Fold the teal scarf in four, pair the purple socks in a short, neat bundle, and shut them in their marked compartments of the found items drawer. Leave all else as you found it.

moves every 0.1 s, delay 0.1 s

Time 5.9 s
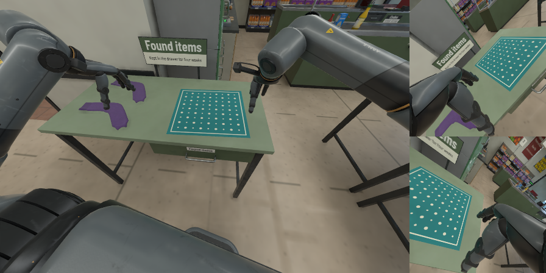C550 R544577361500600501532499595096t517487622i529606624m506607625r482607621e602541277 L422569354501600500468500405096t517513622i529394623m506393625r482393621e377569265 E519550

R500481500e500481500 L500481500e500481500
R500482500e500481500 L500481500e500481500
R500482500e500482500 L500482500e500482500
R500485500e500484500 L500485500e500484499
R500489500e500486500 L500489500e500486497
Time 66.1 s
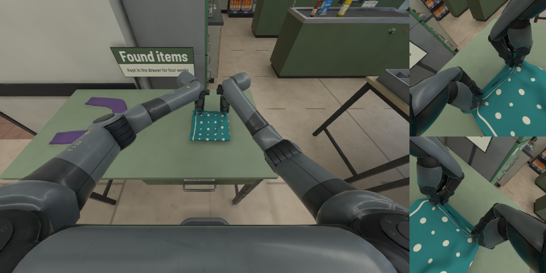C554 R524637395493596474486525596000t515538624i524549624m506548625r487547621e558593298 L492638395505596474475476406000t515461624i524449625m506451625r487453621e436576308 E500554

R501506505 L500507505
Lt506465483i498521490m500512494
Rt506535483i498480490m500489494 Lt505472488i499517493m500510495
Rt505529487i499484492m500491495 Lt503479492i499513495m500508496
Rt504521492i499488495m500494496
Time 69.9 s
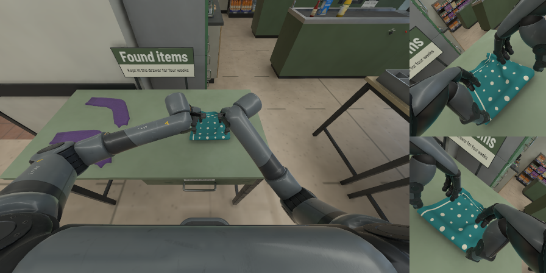C554 R522627358491599491485508599063t516507623i527586624m506586625r484587621e571614268 L488629358508599490479492403062t516493624i527414625m506414624r484413621e403584290 E500554

R499501494 L500502494
hold
hold
hold
L500499499
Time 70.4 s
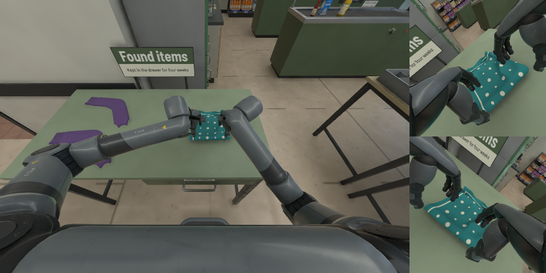C554 R522627354491599489485509598063t516507623i527586624m506586625r484587621e572615265 L488629355508599489479491403062t516493624i527414625m506414624r484413621e401584288 E500554

hold
hold
R501510502500499500500 L500510502
R502520504 L500520503500499500500
R503526505500499500500 L501525504500498500500
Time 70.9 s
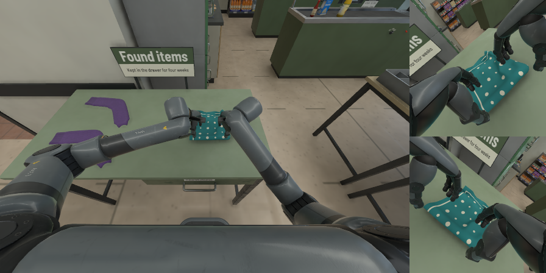C554 R522630355491599489484509598063t516507623i527586624m506586625r484587621e572615265 L488632356508599489479491403062t516493624i527414625m506414624r484413621e401584288 E500554

R503525506500498500500 L501525504
R503521504 L501521502500499500500
R502515502 L500515501
R501512500 L500511501
R500510500 L500510500
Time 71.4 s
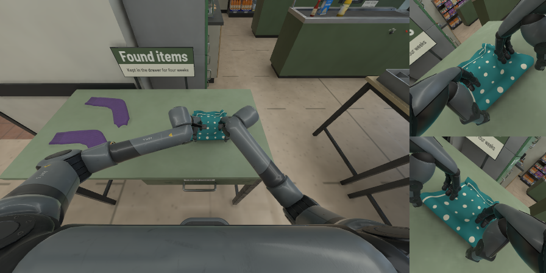C554 R523641357491599489482510598063t516507623i527586624m506586625r484587621e572616262 L488642357508599489481491402062t516493624i527414625m506414624r484413621e404589287 E500554

R500510500 L500510500
R500509500 L500509500
R500505500 L500505500
Lm500499501
Rm500501500 Lm500499501
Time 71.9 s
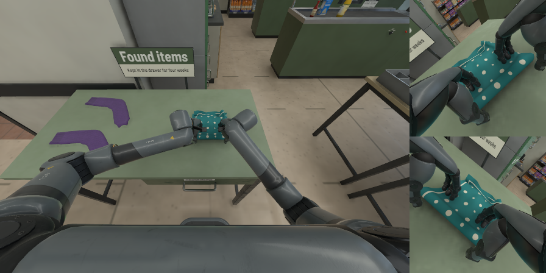C554 R523645358491599490482508598062t516507623i527586624m506585624r484587621e572617262 L488646358508599490481492402062t516493624i527414625m506414624r484413621e405591286 E500554

hold
Lm500498501
Rm500502501
hold
Lm500498502
hold
Rm500502501
Lm500497501
R499503496m500502501 L499504496
R498503486m500502502e505501489 L498504486
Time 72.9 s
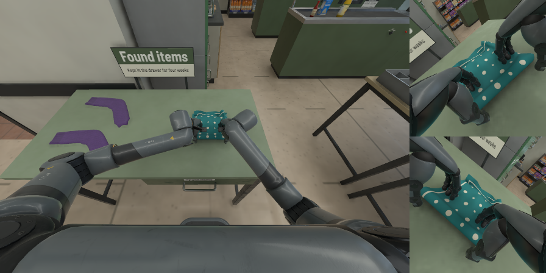C554 R523645358491599490482508598063t516507623i527586624m506586624r484587621e573617261 L488645358508599491481492402062t516493624i527414625m506415625r484413621e405591286 E500554

R497503474499499500500 L497504474
R496503465 L495504464498499500500e485502484
R495504461 L495504460m500502501e484502482
R495504461m500498500 L495504460e485502480
R496504461m500497500 L495505461m500503500e486502480
